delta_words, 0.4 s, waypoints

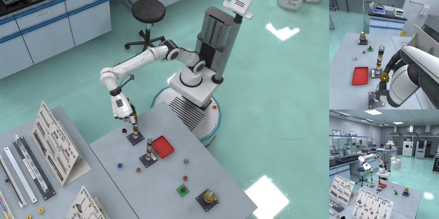R -52 1544 939, 40 91 8, 20 0 -98, 12, tips 24 42 154, 25 87 156, 9 64 89, -15 61 80, -31 59 72. Base. Camera 1805, 6 84 54, 100 -8 0

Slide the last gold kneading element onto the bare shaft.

R right 3 down 33 away 1 cw 1 tipleft 1 close 12t501508498i501492497m500500500r500500500l501500500
